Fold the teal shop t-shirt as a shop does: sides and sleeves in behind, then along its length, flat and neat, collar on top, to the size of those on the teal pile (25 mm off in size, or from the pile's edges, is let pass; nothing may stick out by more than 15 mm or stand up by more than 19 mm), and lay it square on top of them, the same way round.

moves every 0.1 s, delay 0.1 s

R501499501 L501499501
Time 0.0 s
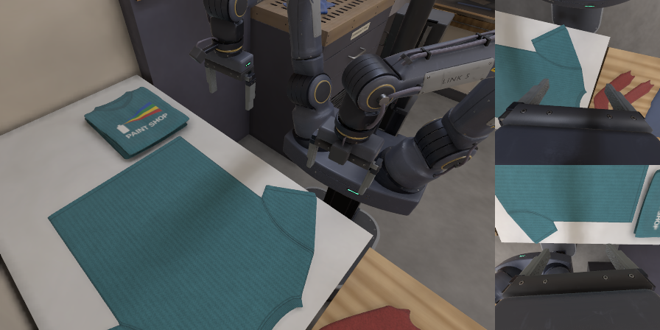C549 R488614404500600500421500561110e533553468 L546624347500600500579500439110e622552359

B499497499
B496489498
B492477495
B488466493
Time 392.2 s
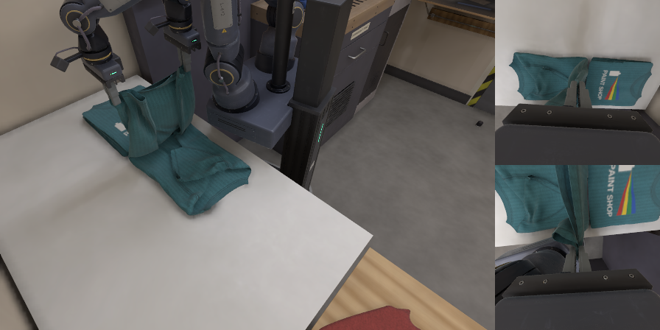C549 R451622455495600505428493569005e494539515 L409622412496600504428494569004e482530420

R497499504 L497499504 B495501500
R496500505 L497499505 B494501500
R495499506 L496499506 B492501500
R495499506 L495499506 B491501500
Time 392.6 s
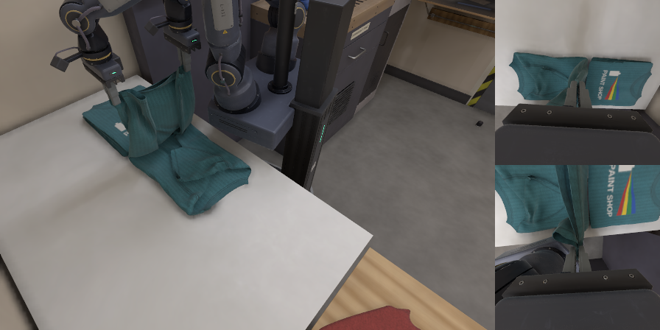C549 R451622455495600505428493569005e495539514 L409622412496600504428494569004e482530418

R495499507 L494498507 B491502500
R494499507 L493498507 B490502500
R492500508 L492500508 B489502500
R492500509 L493500509 B488502500
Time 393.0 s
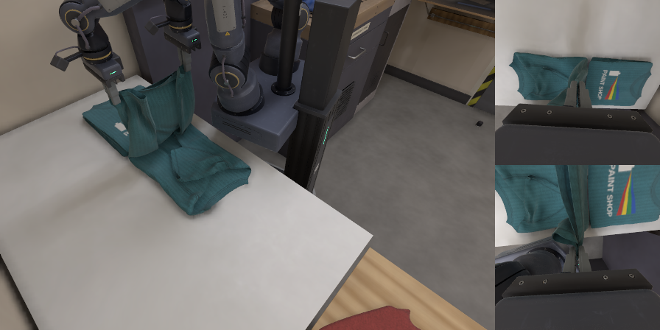C549 R451622455495600505428493569005e497539513 L409621412496600504428494569004e482530416

R492499509 L492498509 B488503500
R491499509 L491499509 B487503500
R490499509 L490499510 B486503500
R490499511 L490499511 B485502500
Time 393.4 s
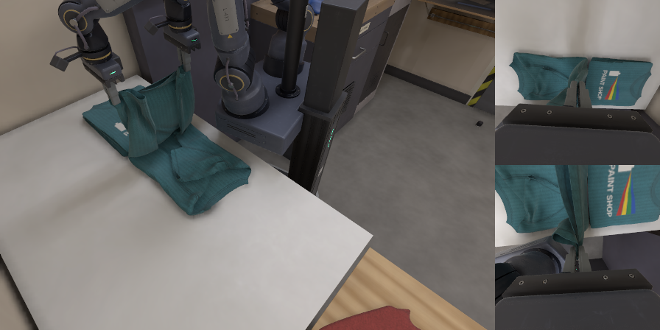C549 R451622455495600505428493569005e499540511 L408622412496600504428494569004e482531413

R491499511 L491499511 B485502500
R490499511 L490499511 B484503500
R489500511 L489499511 B484503500
R489500510 L489499510 B484503500
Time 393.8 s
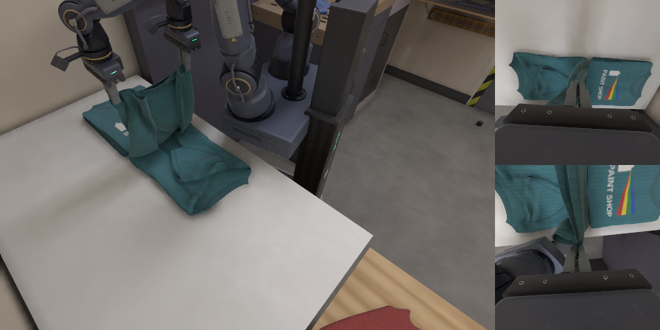C549 R451622456495600505428493569005e503540509 L409622412496600504428494569004e483531409

R488499512 L488499512 B483503500
R489499513 L489499512 B483503499
R489499512 L489498511 B483503500
R488499512 L488498512 B483503500
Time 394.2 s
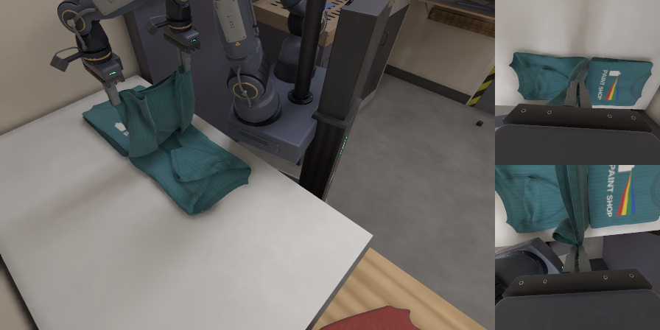C549 R451622455496600505428493569005e506541506 L409622412496600504428494569004e483532406

R488499511 L488499512 B483503500
R489499512 L489499512 B483504500
R488500512 L489499512 B483504500
R489499511 L489499511 B483503500
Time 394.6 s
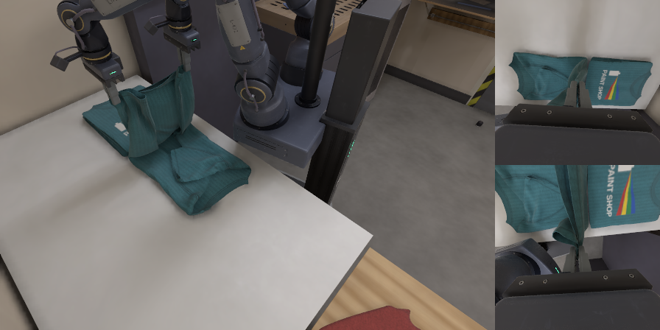C549 R451622456496600505428493569005e510543503 L408622412496600504428494569004e483532402

R489499512 L488499512 B483503500
R489499512 L489499512 B484503500
R490499510 L490499511 B485503500
R490500510 L490499510 B485502500
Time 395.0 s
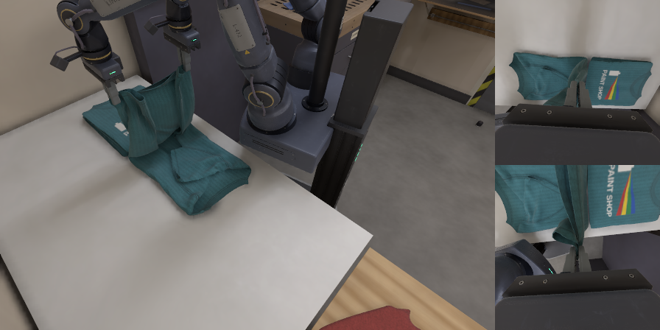C549 R451622455495600505428493569005e513544500 L409622412496600504428494569004e483534399

R490500511 L490499511 B485503500
R492499510 L491498510 B486503500
R491499509 L491499509 B486503500
R491499509 L492499508 B487502500
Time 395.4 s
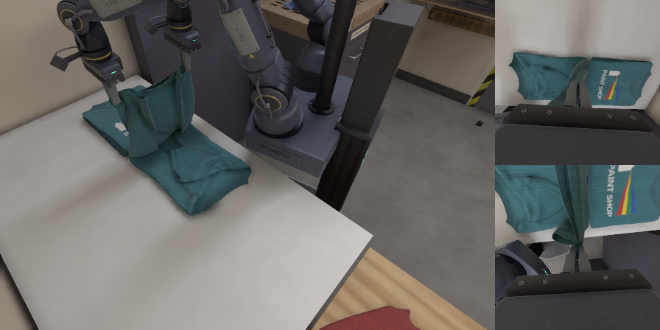C549 R451622455496600505428493569005e515546497 L408622412496600504428494569004e483535397

R493499509 L493499509 B488502500
R493499508 L493498509 B489502500
R494499506 L494499507 B490502499
R495499506 L494499506 B491502500
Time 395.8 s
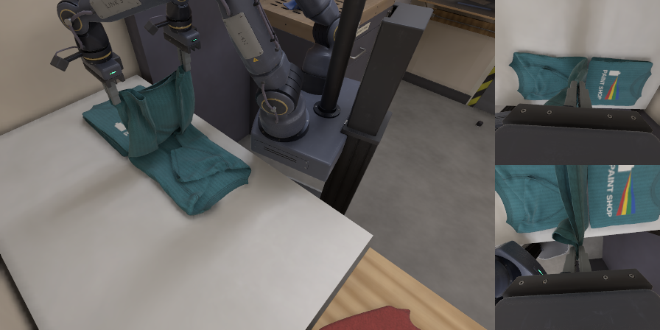C549 R451622455495600505428493569005e518547495 L409622412496600504428494569004e484536395

R495499507 L495499506 B492501500
R496500506 L496499505 B493501500
R497499504 L497499505 B494501500
R497499503 L498499504 B495501500
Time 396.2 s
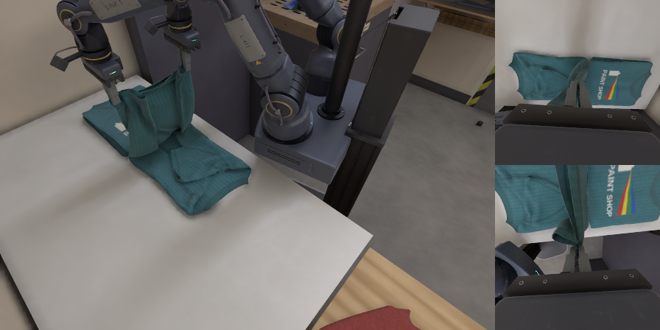C549 R451622456496600505428493569005e519548493 L408622412496600504428494569004e484537394

R498499503 L499499502 B496501500
L500498502 B497501500
R501499502 L500499502
R501499501
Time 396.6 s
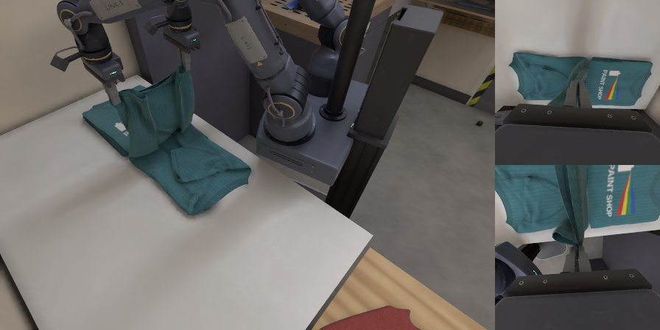C549 R451622455495600505428493569005e520549492 L409622412496600504428494569004e484538394

L500499501 B499500500
R500499501 L500498501
R500499501 L500498502 B498500500
R499499502 L499499503 B497500500
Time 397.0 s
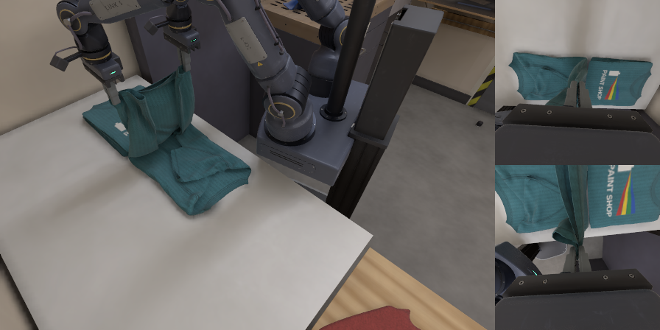C549 R450622456495600505428493569005e520549492 L408622412496600504428494569004e484538394

R499500504 L499499503 B495501500
R498499504 L498498503 B495501500
R497499504 L497499504 B494501500
R496499505 L496499506 B493501500
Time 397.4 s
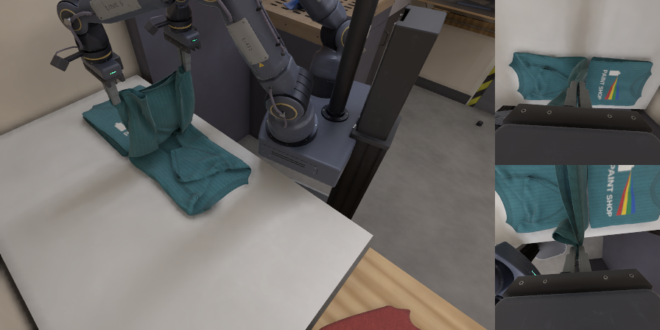C549 R451622455495600505428493569005e521550491 L409621412496600504428494569004e484538393

R496500506 L496499506 B493502500
R496499505 L496499505 B493502500
R495499506 L495499506 B492501500
R494499507 L495499507 B490501500
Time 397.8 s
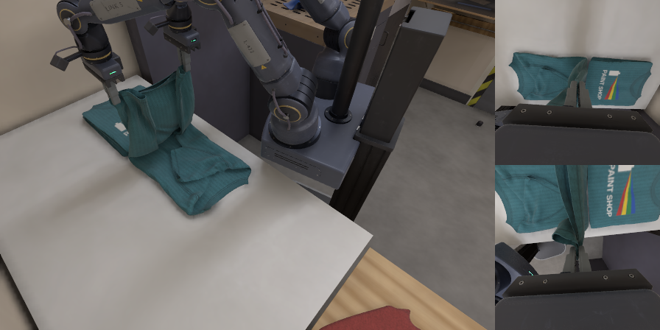C549 R450622455495600505428493569005e521551489 L408622412496600504428494569004e484540393

R495499507 L495498507 B490502500
R495499506 L494498506 B490502500
R493500507 L493499507 B490502500
R493499508 L493500508 B490502500
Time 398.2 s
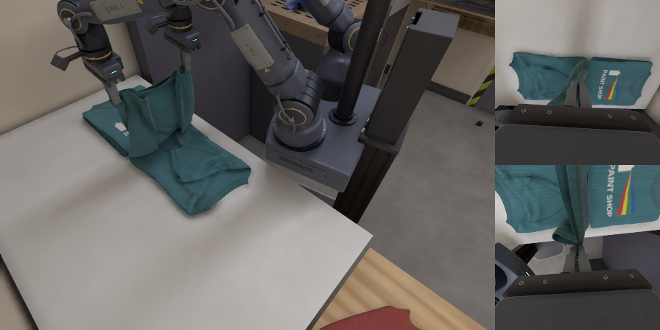C549 R451622455495600505428493569005e523553487 L409621412496600504428494569004e485541392

R493499508 L493499508 B489502500
R494499507 L494499507 B489502500
R494499508 L494498507 B489502500
R493499508 L493499508 B490502500
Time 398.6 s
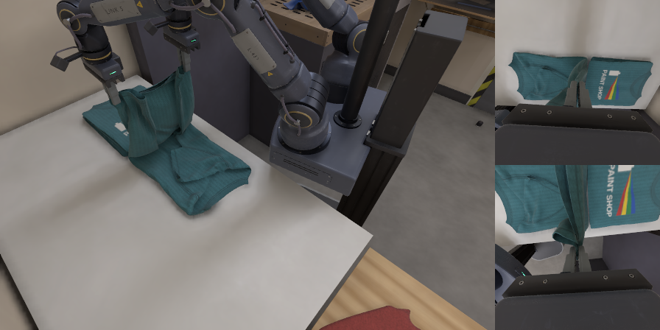C549 R451623455496600505428493569005e525555485 L408622412496600504428494569004e485543391

R493499508 L493499508 B490502500
R494499507 L494499507 B490502500
R494499507 L494499507 B490502500
R495499506 L494498507 B490502500
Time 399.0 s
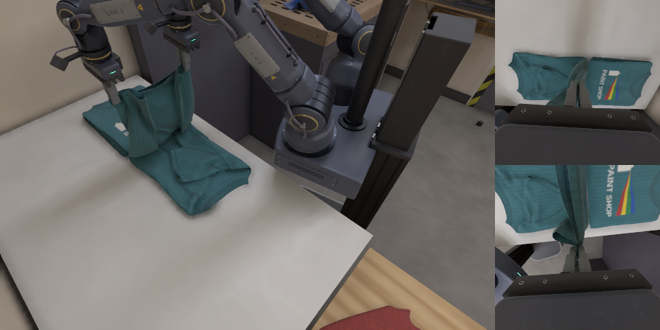C549 R450622456496600505428493569005e526557482 L408622412496600504428494569004e485545390

R495499507 L494499507 B490502500
R495499506 L496499506 B491501499
R495499505 L496498505 B492501500
R496500505 L496499506 B493501500
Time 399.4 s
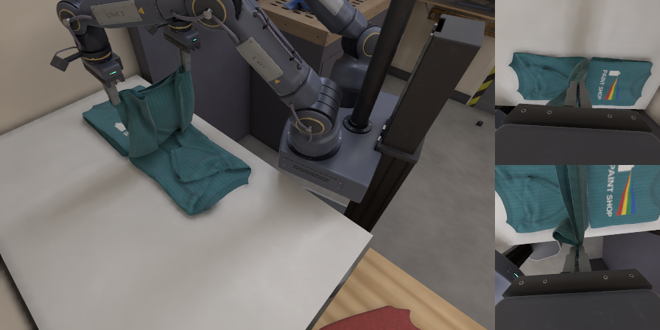C549 R451622456496600505428493569005e527559479 L408622412496600504428494569004e486547389

R497499505 L496499504 B494501500
R497499505 L497499504 B495501500
R498499504 L498499504 B495501500
R499499503 L499499503 B496501500
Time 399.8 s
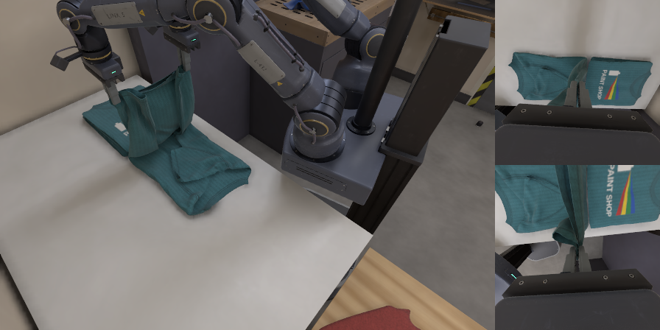C549 R450622456496600505428493569005e528561478 L408622412496600504428494569004e486549389

R500499502 L500498502 B497501500
R500499502 L500498502 B498501500
hold
hold
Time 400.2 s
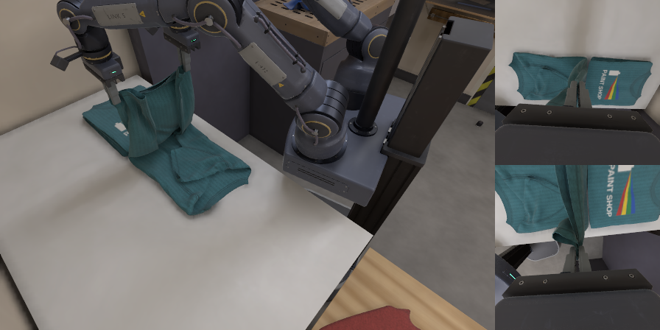C549 R450622455495600505428493569005e528562476 L408622412496600504428494569004e486550389

hold
hold
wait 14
R504501499 L504501498
R506504497 L506504496
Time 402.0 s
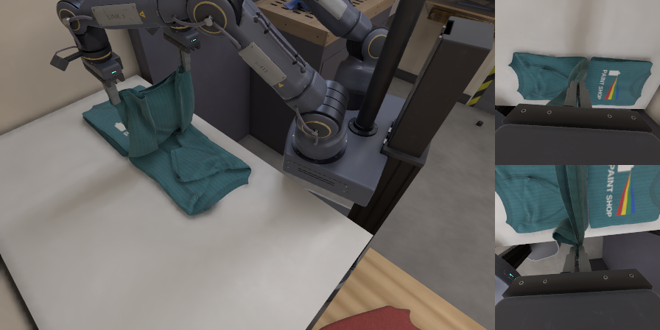C549 R450622456495600505428493569005e528562476 L408622412496600504428494569004e486550389

R508505495500500501500 L507505495501500501500
R508505494501500501500 L508506495
R508506494501500501500 L509507494501500501500
R509507494501500501500 L509507493501500501500
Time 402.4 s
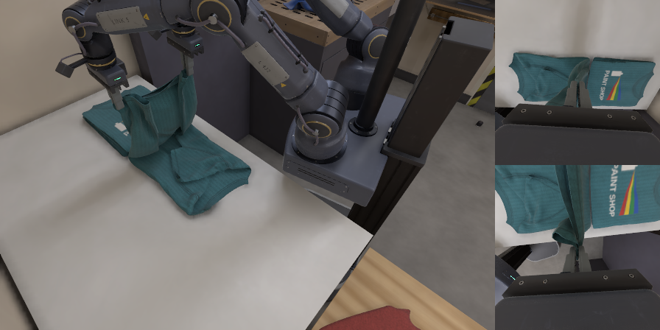C549 R453625453495600506428492569005e530560477 L411625410495600505428493569004e488548387

R510508493 L509508493501500501500
R510508492501500501500 L510509492501500502500
R510509492501500502500 L510509492
R511510492 L511510491501500501500
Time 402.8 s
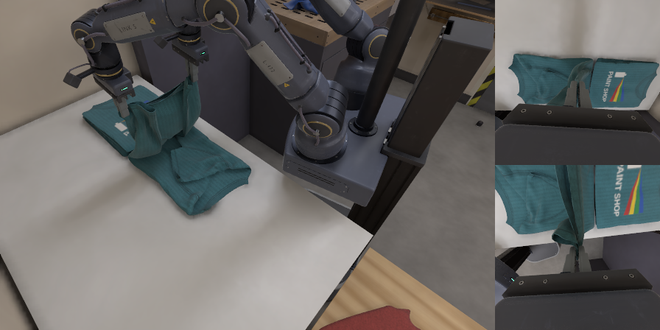C549 R456629450493600507428490569005e532558476 L414629406493600506428490569004e490546383

R512510492501500501500 L511510491502500501500
R512510491501500501500 L511510491502500502500
R511510491501500502500 L511510491
R511511491501500502500 L511511491501500502500
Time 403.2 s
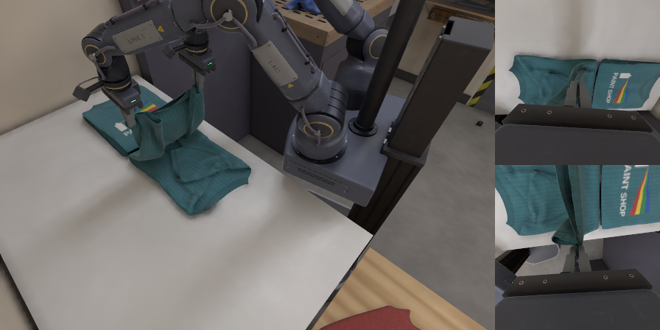C549 R461634446491599509428488569005e534555475 L418634402491599509428487569004e493544380

R512512491501500502500 L511512491502500502500
R512511491501500502500 L511511491502500502500
R512511491501500501500 L512511491
R512511491502500501500 L512511491501500502500
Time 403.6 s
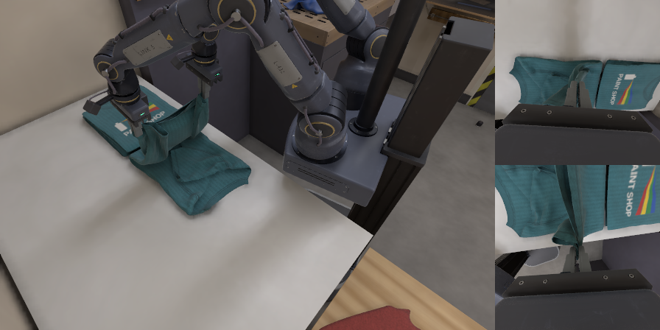C549 R465639442489599510429485568005e536553473 L423639398489599511429484568004e496543377

R512512491502500502500 L511511491502500502500
R511511491 L510511491502499502500
R510510492501500502500 L510510492502500502500
R511511492502500502500 L510510492501500502500
